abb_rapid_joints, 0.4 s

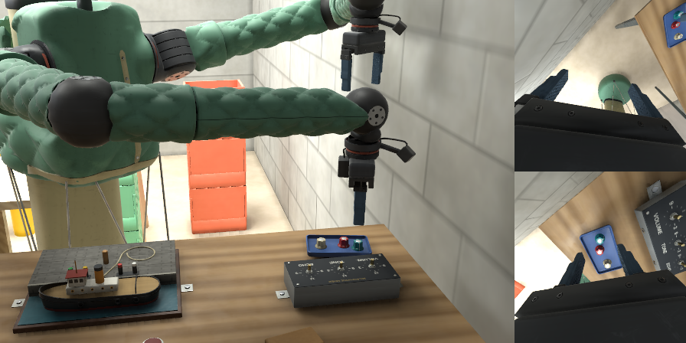R joints 93 11 -96 78 -86 85 -149, 838 142 887, 0 1 -100, 59 -81 0, 60. L joints 119 67 -103 115 -74 98 -133, 651 391 1089, 0 0 -100, 0 -100 0, 110. Torso joints 561. Camera 1429 -712 1349, -68 65 -34, 70 72 -1
T_ROB_R: MoveAbsJ [93.1,10.7,-95.9,78.4,-86.1,84.8,-148.7], vmax, fine, tool0;
T_ROB_R: g_MoveTo 59.8;
T_ROB_L: MoveAbsJ [119.3,67.3,-103.4,114.9,-74.2,97.7,-132.6], vmax, fine, tool0;
T_ROB_L: g_MoveTo 110.0;
Set_torso [561.1];

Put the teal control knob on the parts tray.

T_ROB_R: MoveAbsJ [94.4,10.7,-94.9,78.4,-85.0,86.4,-148.8], vmax, fine, tool0;
T_ROB_R: g_MoveTo 59.7;
